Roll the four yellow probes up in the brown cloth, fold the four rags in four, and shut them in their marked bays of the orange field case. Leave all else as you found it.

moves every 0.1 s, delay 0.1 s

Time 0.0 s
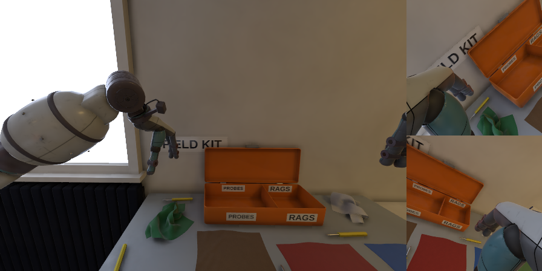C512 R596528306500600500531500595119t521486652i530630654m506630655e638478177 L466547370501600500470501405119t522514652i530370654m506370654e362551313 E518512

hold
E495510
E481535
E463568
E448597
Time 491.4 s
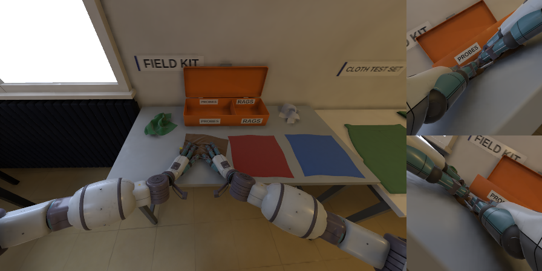C545 R516670359487591539473459587035t573628591i538677620m506690625e630622255 L476671358512590542473543414036t573372592i537323620m506309625e359606266 E500545

Li501503503m501506505
Rt499500501 Lt499500500m501501499
R500500501t500500501 L500505500i500503503m501505504
R500498501 L500505500m501499497
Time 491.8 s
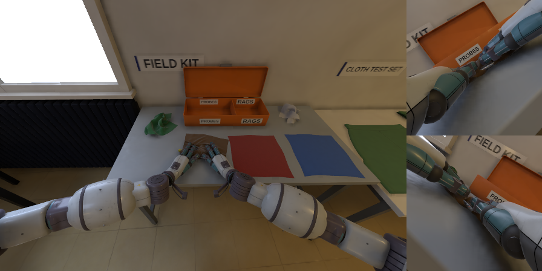C545 R516670359487591540473458587036t573627592i537678619m506690625e630622255 L476670359513590542474544414033t572372591i537324621m506314630e359606266 E500545

R500493501t500499501 L500498501i500504503m500498495
R500487501t499500500 L500491500i501500499m500494492
R501482499499500499500t499501499 L499483499i501500498m500498496
R503479496498500499500 L497478496497500501500i501497496m500498498
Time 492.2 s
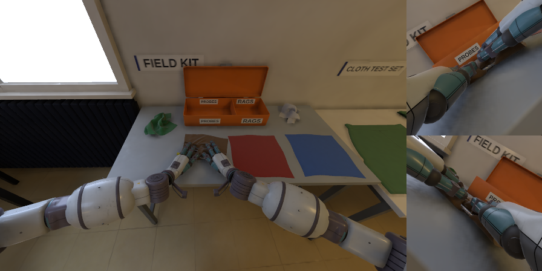C545 R516666359487591539473459587036t573627593i537677620m506690625e630622255 L476668358512591540473542413033t572372591i538326623m507311626e359605266 E500545

R504477493497500499500 L496477493496500501500i500497497e491482506
R505477491497500499500 L495477491496500502500
R506478491496500499500e511484508 L495478490495500502500
R506478491496500499500 L494478490495500501500
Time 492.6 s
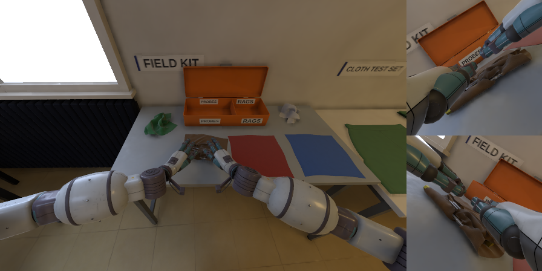C545 R517657356489593536473462589035t573628592i537677620m506690625e633617257 L475659355510593536473538411035t572372591i538323620m507310625e356599268 E500545

R506478491496500499500 L494478491496500501500
R506478490496500498500 L494478490496500501500
R506478490496500498500 L494478490495500502500
R506478491496500498500 L494477491495500502500e493482504
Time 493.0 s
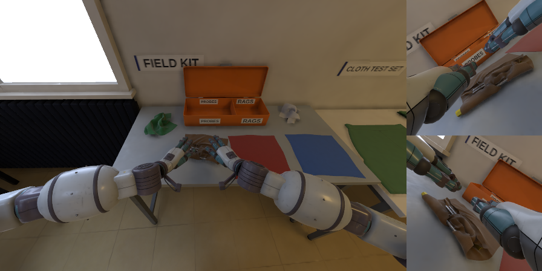C545 R520648351490595531472468590035t573628592i537677620m506690625e637611259 L472650350509595531472532409035t572372591i538323620m507310625e352592268 E500545

R506480492496500499500 L495479491496500502500e493483504
R505481492496500499500 L495482492496499501500
R504485493497500499500 L497486493
R503489496498500499500 L497489496498500501500
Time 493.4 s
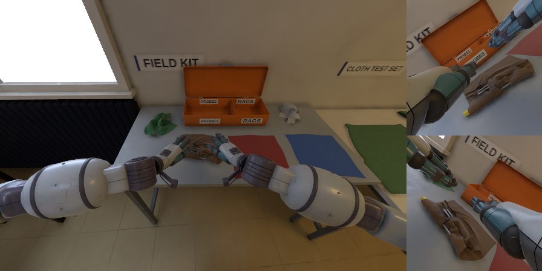C545 R522640348492596526471473592035t573628592i537677620m506690625e640606261 L470641347507596525473526407035t572372591i538323620m507310625e349586269 E500545

R501494498 L498494497
R500497499499500500500
L500500500499500500500
hold
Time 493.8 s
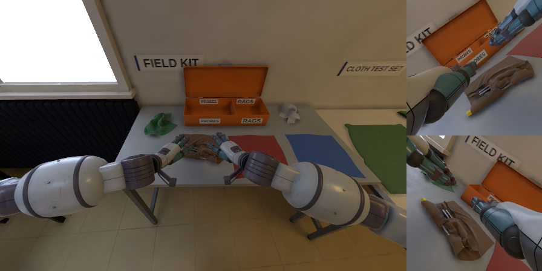C545 R523637346492597524471474592035t573628592i537677620m506690625e641605262 L469639345507597524472525407035t572372591i538323620m507310625e348584269 E500545

hold
R501497502499501500500 L498497502499500500500
R502494505498501500500e500493507 L496493505498499500500
R504489508496502500500 L494488509496498499500
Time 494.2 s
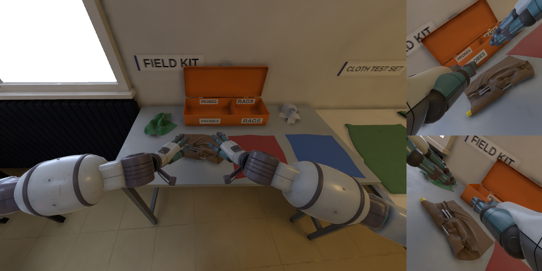C545 R523636347493597524472475593035t573628592i537677620m506690625e641605263 L469638346507597523472524407035t572372591i538323620m507310625e348584269 E500545

R505486511494503501500 L492485511494498499500
R506481514492503501500 L490480514492497499500
R507478516491504501500 L489476516491496499500
R508476517490504501500 L488474518491496499500
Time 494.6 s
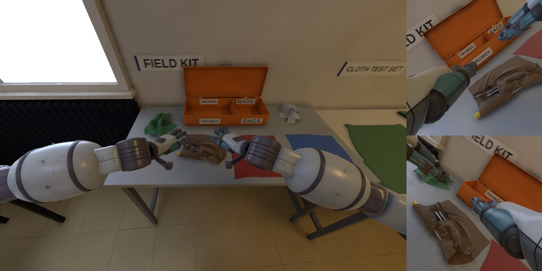C545 R525631351492599515476483596035t573628592i537677620m506690625e641601268 L465632351507599514476516404035t572372591i538323620m507310625e347579271 E500545

R507477517490504501500 L487475518491497499500e499479511
R507479516492504500500 L489478516492497499500
R505482512493503500500 L490481514493497499500
R504486509495502500500 L493486509494498499500
